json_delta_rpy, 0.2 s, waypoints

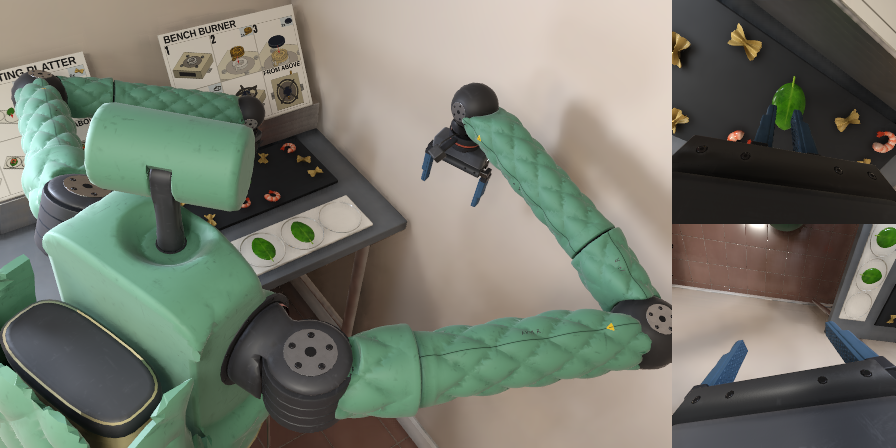R 679 -176 415, 0 0 -100, 0 100 0, 110. L 732 463 67, 0 19 -98, 100 -2 0, 22. Base. Camera -382 -510 1365, 61 34 -71, 57 -81 10

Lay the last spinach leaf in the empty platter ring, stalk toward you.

{"right": {"position": {"x": -0.2, "y": -0.8, "z": 0.2}, "rotation": {"roll": 0.1, "pitch": -0.1, "yaw": 0.0}}, "left": {"position": {"x": 6.3, "y": 36.6, "z": -9.2}, "rotation": {"roll": 0.9, "pitch": -0.2, "yaw": 0.4}}, "base": {"forward": 0.1, "left": 0.1, "turn_left": 0.0}}
